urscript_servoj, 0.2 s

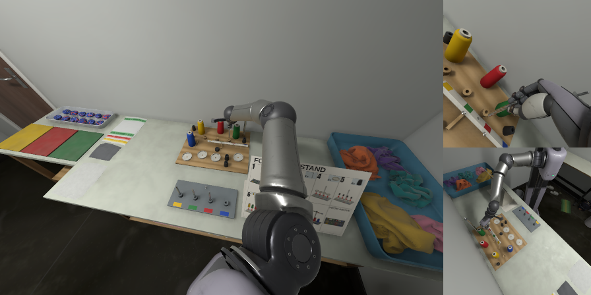R joints 118 57 16 65 81 32 -104, 536 -559 148, 4 -5 -100, 59 -80 6, 0, tips 12 34 105, 20 48 106, 5 43 105, -8 35 50. Torso joints 825. Base. Head -45 49. Camera 106 -59 716, 46 -47 -75, -71 -70 0
servoj([2.0559, 0.9953, 0.2795, 1.1301, 1.4181, 0.5515, -1.8127])
rq_move(255)
set_thumb([0.012, 0.034, 0.105])
set_index([0.020, 0.048, 0.106])
set_middle([0.005, 0.043, 0.105])
set_ring([-0.008, 0.035, 0.050])
set_torso([0.825])
set_base([0.000, 0.000, 0.0000])
set_head([-0.7913, 0.8493])

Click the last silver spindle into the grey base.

servoj([2.3071, 1.0078, 0.1415, 1.4466, 1.2233, 0.8032, -1.4147])
set_thumb([0.014, 0.039, 0.103])
set_index([0.019, 0.043, 0.104])
set_middle([0.006, 0.042, 0.104])
set_base([0.000, 0.000, -0.0001])
